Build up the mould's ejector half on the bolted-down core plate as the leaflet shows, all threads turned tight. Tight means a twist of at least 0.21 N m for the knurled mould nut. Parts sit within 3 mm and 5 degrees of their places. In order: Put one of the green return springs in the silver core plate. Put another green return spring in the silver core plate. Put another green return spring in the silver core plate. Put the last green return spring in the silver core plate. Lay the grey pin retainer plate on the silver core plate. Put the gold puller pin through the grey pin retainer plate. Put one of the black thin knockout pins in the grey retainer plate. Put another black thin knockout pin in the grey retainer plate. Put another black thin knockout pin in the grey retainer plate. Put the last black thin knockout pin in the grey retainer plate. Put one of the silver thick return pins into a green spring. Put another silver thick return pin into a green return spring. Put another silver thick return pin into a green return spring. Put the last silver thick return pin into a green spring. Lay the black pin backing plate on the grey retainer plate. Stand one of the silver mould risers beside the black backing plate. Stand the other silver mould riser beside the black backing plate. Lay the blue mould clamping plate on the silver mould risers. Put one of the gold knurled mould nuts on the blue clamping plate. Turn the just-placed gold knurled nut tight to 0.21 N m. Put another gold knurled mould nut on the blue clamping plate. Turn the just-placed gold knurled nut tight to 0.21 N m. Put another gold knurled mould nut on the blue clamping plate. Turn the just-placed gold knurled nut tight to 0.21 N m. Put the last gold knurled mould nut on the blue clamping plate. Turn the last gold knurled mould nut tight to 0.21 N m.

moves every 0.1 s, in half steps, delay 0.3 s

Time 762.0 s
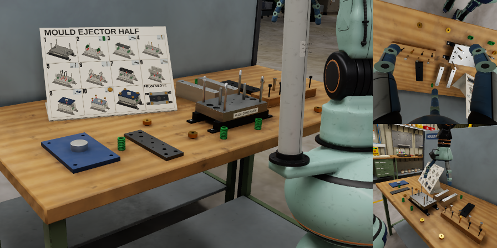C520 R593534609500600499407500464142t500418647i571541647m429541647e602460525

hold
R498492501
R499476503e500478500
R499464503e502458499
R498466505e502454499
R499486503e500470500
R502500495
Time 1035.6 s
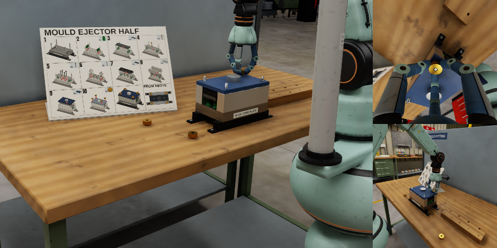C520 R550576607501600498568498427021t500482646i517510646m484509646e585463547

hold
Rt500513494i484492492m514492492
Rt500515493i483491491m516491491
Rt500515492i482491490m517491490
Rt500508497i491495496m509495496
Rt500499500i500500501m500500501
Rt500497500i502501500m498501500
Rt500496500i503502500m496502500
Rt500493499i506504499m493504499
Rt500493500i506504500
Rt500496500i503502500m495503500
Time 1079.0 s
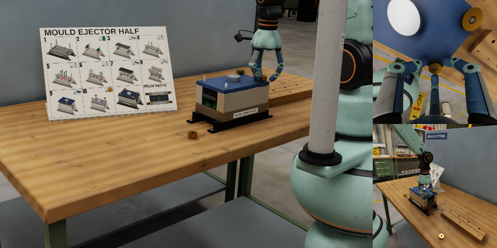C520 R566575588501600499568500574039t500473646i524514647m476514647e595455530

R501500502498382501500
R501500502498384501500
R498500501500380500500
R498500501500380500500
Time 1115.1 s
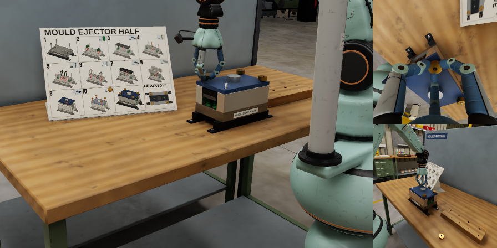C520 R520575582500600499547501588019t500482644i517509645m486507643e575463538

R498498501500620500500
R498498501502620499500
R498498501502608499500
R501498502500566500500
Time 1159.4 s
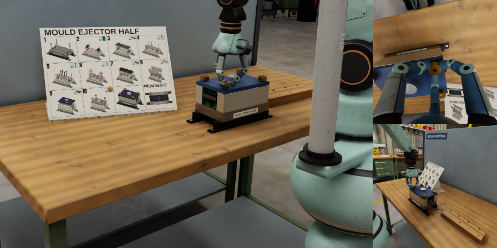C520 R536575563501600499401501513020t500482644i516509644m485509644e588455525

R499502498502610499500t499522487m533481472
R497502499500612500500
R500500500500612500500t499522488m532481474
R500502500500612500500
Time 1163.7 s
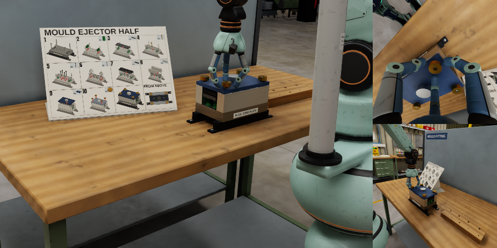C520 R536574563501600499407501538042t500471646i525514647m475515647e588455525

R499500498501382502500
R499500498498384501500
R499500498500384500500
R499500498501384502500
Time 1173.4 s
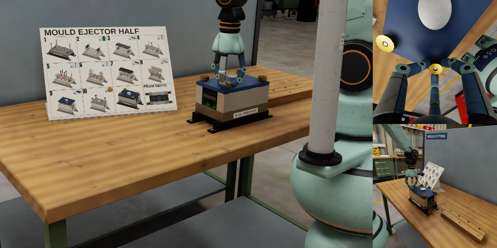C520 R535575563501600498565498424026t500481647i520511647m481511647e587455526

R500498500500508500500t500509496i490494495m507496496
R500498500502550499500i490494495m507495496
R500498500502594499500t500510496i488493494m509494496
R500498500501612502500t500511495i487493493m510493495
R498498501501618502500t500512494i485492492m512492494
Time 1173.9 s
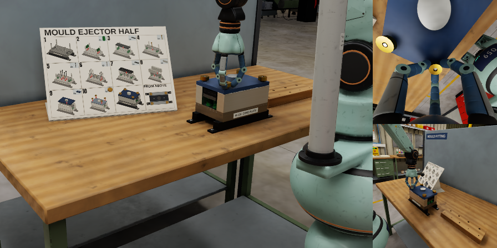C520 R535575563501600498563498423022t500482647i518510647m484510646e587455526

R498498501500620500500t500513494i483491491m513491493
R498498501499618498500
R498498501500620500500m512491493
R498498501500618500500
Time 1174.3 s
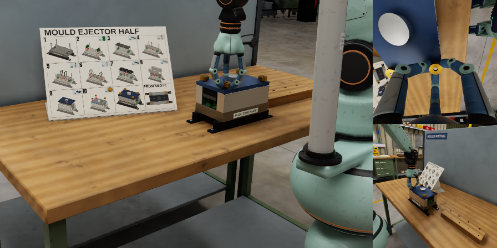C520 R535575563500600499489499401022t500483646i518510647m484510646e588455525

R500498500500618500500
R499498503500618500500m510491494
R499498503500618500500
R500498500500620500500
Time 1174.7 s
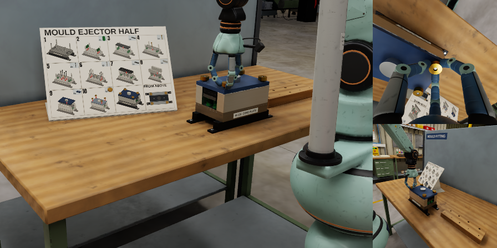C520 R536575563501600499415500447021t500482647i518509647m485510646e588455525

R500498500500618500500t500513494i484492492m510492494
R499498503500620500500
R499498503500618500500
R501498502502618499500
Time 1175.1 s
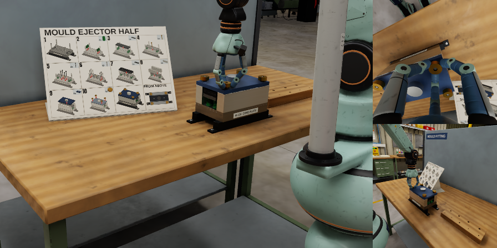C520 R536575563501600499405501532021t500482647i518509647m484509646e588455525

R501498502502620499500
R500498500500620500500t500512494i485493492m509492494
R500498500500618500500
R501498502500618500500
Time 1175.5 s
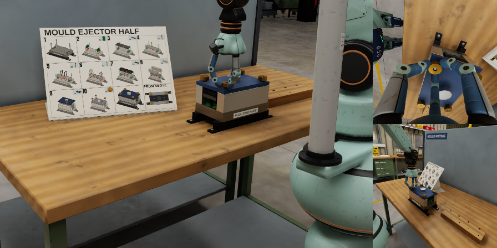C520 R536575563501600499466501594021t500482647i518509647m484509646e588455525

R500498500500616500500t500514494i485492492m511492494
R500498500502616499500t500516493i483490491m514491493
R500498500502620499500t500516492i483489490m515491492
R500498500500618500500
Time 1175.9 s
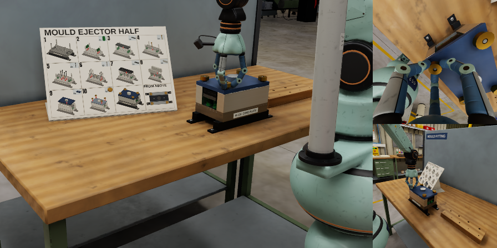C520 R536575563501600499553501585022t500482647i517510646m483509646e588455525

R500498500500618500500t500514493i484490491m514491492
R500498500500608500500
R500498500500566500500
R500498500500524500500
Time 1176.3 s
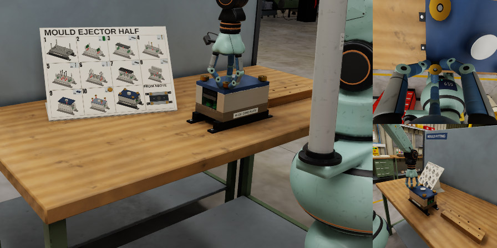C520 R535575563501600499598500522021t500483646i517510646m483509646e588455525

Rt500512495i486492493m510492495
Rt500510496i489493495m508494496
hold
hold
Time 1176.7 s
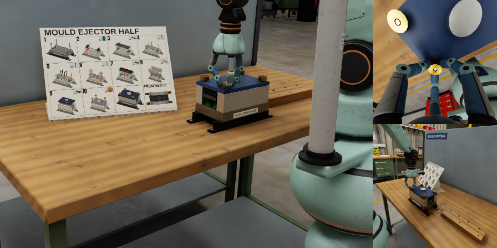C520 R535575563500600499592499460021t500483646i517509646m484509646e588455525

Rt500505498i494496497m504497498
Rt500500499i499500500m500499500
Rt500498500i502501500m498501500
Rt500496500i503502500m497502500
Rt500491500i507504500m493504500
Ri506504500
Ri503502500m496502501
Rt500499500
R502500499500474500500
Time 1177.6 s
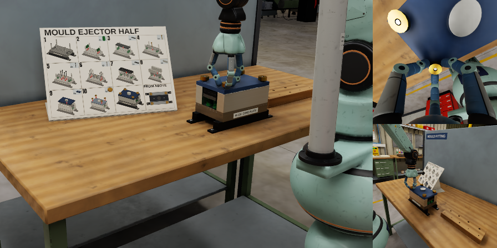C520 R535575563500600499592499460031t500477647i521512647m480512646e588455525

R502500499500426500500
R500500500500394500500
R500500500500382500500
R502500499500382500500
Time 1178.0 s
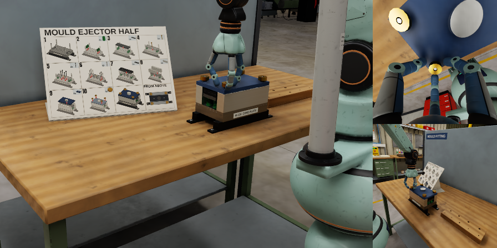C520 R535575563500600499595499468040t500472647i524514647m476514647e588455525

R503500501500384500500
R501500502500382500500
R501500502500384500500
R501500502498382501500
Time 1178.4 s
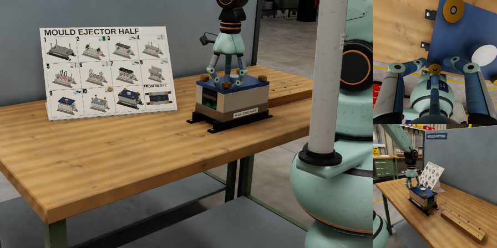C520 R536575563501600499587500550039t500473647i524514647m476514647e588455525

R501500502498382501500
R499500503500384500500
R498500501500380500500
R498500501500380500500
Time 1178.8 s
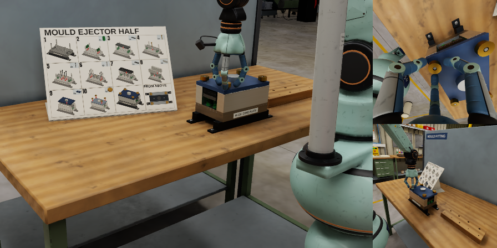C520 R536575563501600499515501599039t500473647i524514647m476514647e588455525

R500500500500382500500
R500500500500382500500
R498500501500382500500
R498500501500382500500
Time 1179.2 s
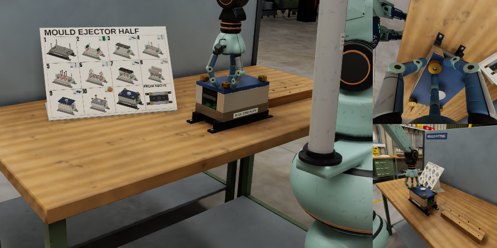C520 R536575564501600499432501574039t500473647i524514647m476514647e588455525

R498500501500382500500
R498500501500382500500
R499500498500384500500
R499498498500382500500
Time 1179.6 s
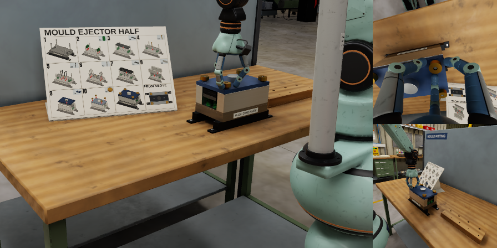C520 R536575564501600499400501494039t500473647i524514647m476514647e588455525

R499498498500384500500
R499500498500380500500
R499500498500380500500
R499500498500382500500
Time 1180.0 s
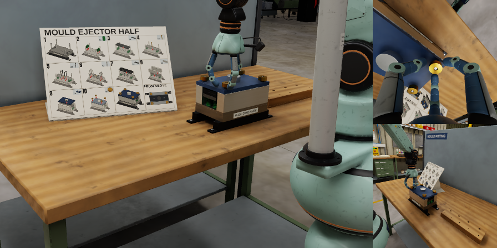C520 R535575564501600499442500418039t500473647i524514647m476514647e588455525

R500500500500384500500
R502500499500408500500
R502500499500456500500
R500500500500488500500
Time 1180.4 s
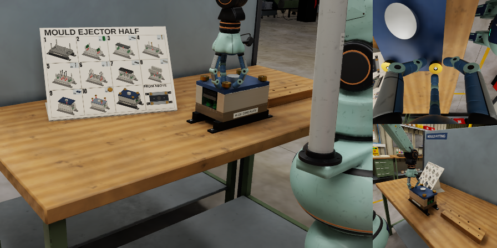C520 R535575563501600499528499404039t500473647i524514647m476514647e587455525

hold
hold
Rt500506500i495497500m506497500
hold
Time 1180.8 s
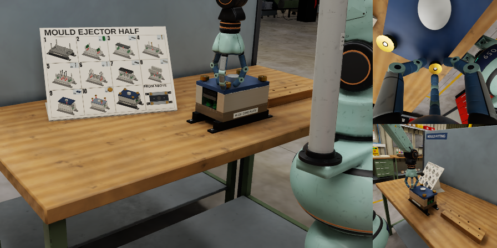C520 R535575563501600499565499424039t500473647i524514647m476514647e588455525

Rt500506500i495497500
Rt500506500i495497500m506497500
Rt500501499i498499499m502499499
Rt500507497i491494496m510494495
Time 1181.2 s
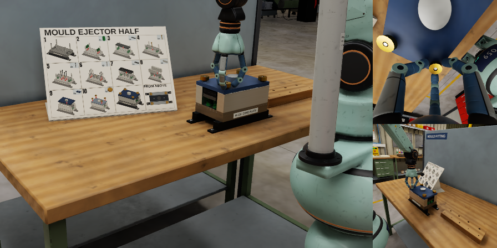C520 R535575563501600499565499424030t500478647i521512647m480511647e588455525

Rt500512494i484491491m516491491
Rt500517492i479488488m521488488
R500500500500526500500t500519490i476487485m523487485
R500498500500574500500t500518491
R501498502500608500500i477487486m522488487
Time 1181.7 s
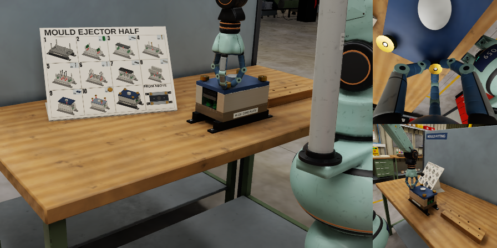C520 R535575563501600499565499424021t500482646i517510646m484509646e587455525

R501498502500618500500t500517492m521489487
R503498501500618500500t500516492
R503498501500618500500
R502498499500620500500i478488487m520489488
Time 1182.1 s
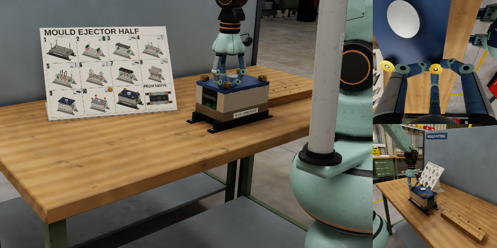C520 R535575563501600499511499401020t500483646i517510646m485508646e587455525

R502498499500620500500
R502500499500618500500
R502500499499616498500t500515493i479488488m520490489
R502498499499618498500
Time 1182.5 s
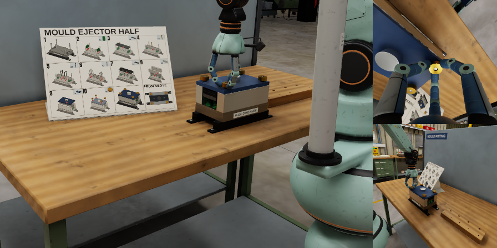C520 R536575563500600499429500430020t500483646i517510646m485508646e588455525

R500498500500618500500
R499500498500618500500i480488488m519490489
R501500497500618500500
R499498498500620500500t500514493i481489489m518491490
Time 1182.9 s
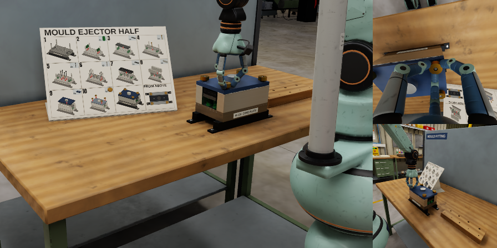C520 R536575563501600499401501511020t500482646i517510646m485509646e588455525

R499500498500618500500i481490489m517491490
R499500498500618500500
R499498498500618500500t500513493
R497500499500618500500
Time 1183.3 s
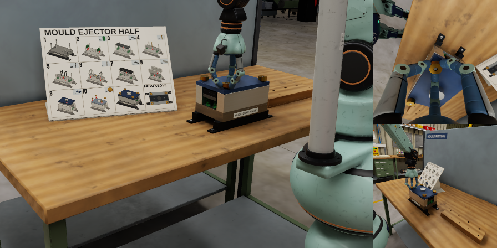C520 R536575563500600499446501584020t500482646i517509646m485508646e588455525

R497500499499618498500
R498498501499618498500t500514493i480489489m518491490
R498500501502618499500t500515492i479488487m520490488
R498500501502616499500t500516492
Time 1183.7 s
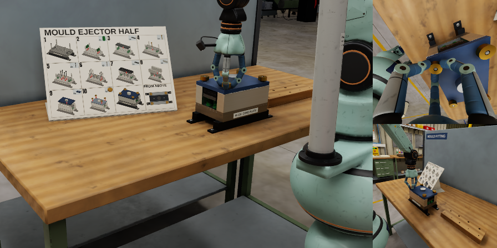C520 R536575563500600499532501595020t500482646i517510646m485508646e588455525

R498498501500618500500
R498498501500620500500
R498500501502618499500
R500500500502592499500
